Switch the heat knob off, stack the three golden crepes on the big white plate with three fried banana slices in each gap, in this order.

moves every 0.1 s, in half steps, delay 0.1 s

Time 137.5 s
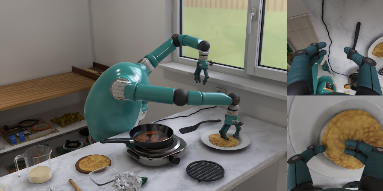C519 R619715683497600498413496450043t500469630i512530631m488530631e547648672 L593661783494600497544500410045t500532645i512470646m488470646e560603850

hold
hold
hold
R502502499
R502504499
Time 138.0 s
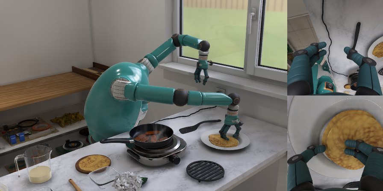C519 R619715682497600498413496450043t500469630i512530631m488530631e548648673 L593661783494600497544500410045t500532645i512470646m488470646e560603850

R501506502
R501506502
R500506500
R500504500
R500500500
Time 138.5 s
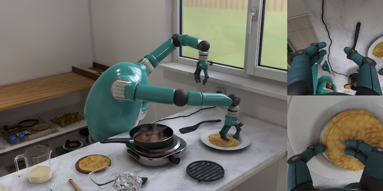C519 R619717682497600498413496450043t500469630i512530631m488530631e548649673 L593661783494600497544500410045t500532645i512470646m488470646e560603850

Rt500499500
hold
hold
hold
hold
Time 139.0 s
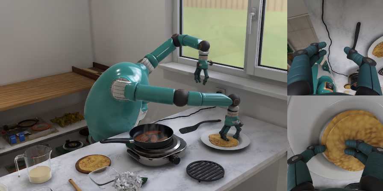C519 R619716682497600498413496450044t500469630i512530631m488530631e548649673 L593661783494600497544500410045t500532645i512470646m488470646e560603850

hold
hold
hold
hold
hold
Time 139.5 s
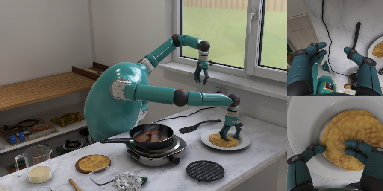C519 R619716683497600498413496450044t500469630i512530631m488530631e548649673 L593661783494600497544500410045t500532645i512470646m488470646e560603850

R497502499
R495504497
hold
hold
hold
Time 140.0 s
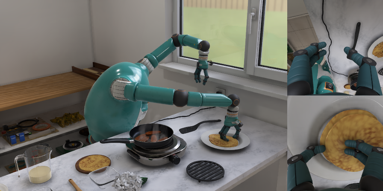C519 R619717682497600498413496450044t500469630i512530631m488530631e547649672 L593661783494600497544500410045t500532645i512470646m488470646e560603850

hold
Ri500501500m500501500
hold
Rm500501499
hold
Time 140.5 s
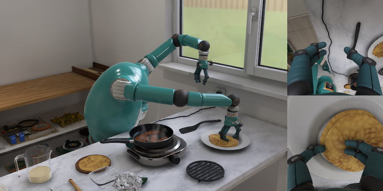C519 R619717682497600498413496450044t500469630i512530631m488530631e547649672 L593661783494600497544500410045t500532645i512470646m488470646e560603850

hold
hold
hold
Rm500500501
hold
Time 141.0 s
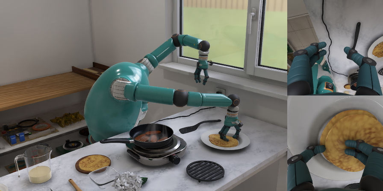C519 R619717682497600498413496450044t500469630i512530631m488530630e547649672 L593661783494600497544500410045t500532645i512470646m488470646e560603850

R500502500499500503500
R500502500497500503500i500500499
R499502503497500503500
hold
Ri500500501
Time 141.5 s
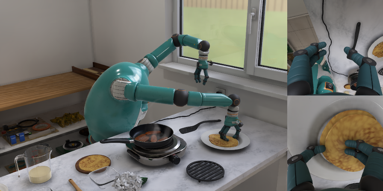C519 R619717682495600497413494450044t500469630i512530630m488530631e548649674 L593661783494600497544500410045t500532645i512470646m488470646e560603850

Ri500500501
hold
hold
hold
hold
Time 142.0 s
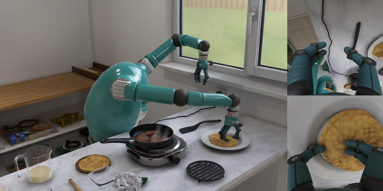C519 R619717682495600497413494450044t500469630i512530631m488530631e548649674 L593661783494600497544500410045t500532645i512470646m488470646e560603850

hold
hold
hold
hold
hold
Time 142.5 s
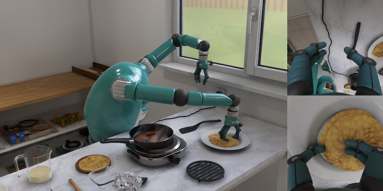C519 R619717682495600497413494450044t500469630i512530631m488530631e548649674 L593661783494600497544500410045t500532645i512470646m488470646e560603850

hold
hold
hold
Rt500500499
hold
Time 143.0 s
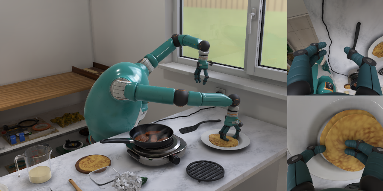C519 R619717682495600497413494450044t500469630i512530631m488530631e548649674 L593661783494600497544500410045t500532645i512470646m488470646e560603850

hold
hold
Rt500500501
hold
Rt500499501
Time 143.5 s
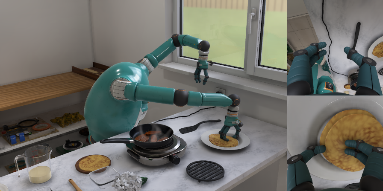C519 R619717682495600497413494450043t500469629i512530631m488530631e548649674 L593661783494600497544500410045t500532645i512470646m488470646e560603850

hold
hold
hold
hold
hold
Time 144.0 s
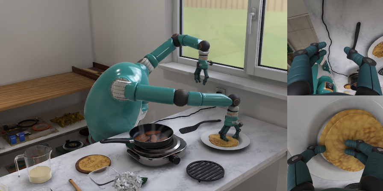C519 R618717682495600497413494450043t500469629i512530631m488530631e548649674 L593661783494600497544500410045t500532645i512470646m488470646e560603850

hold
Rt500498501
hold
hold
hold
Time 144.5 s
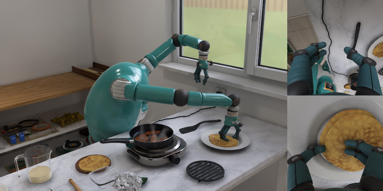C519 R618717682495600497414494450044t500469630i512530631m488530631e548649674 L593661783494600497544500410045t500532645i512470646m488470646e560603850

hold
hold
hold
hold
hold
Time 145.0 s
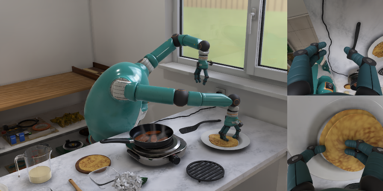C519 R618717682495600497414494450044t500469630i512530631m488530631e548649674 L593661783494600497544500410045t500532645i512470646m488470646e560603850

R500494500499500503500t500497500i500501500m500501500
R499486498t500495501i500504502m500503502
R499486498499500503500t500495503i500505503m500504503
R497492497499500503500t500498503i500505504m500505504
R495496497499500503500t500497505i500504505m500505505
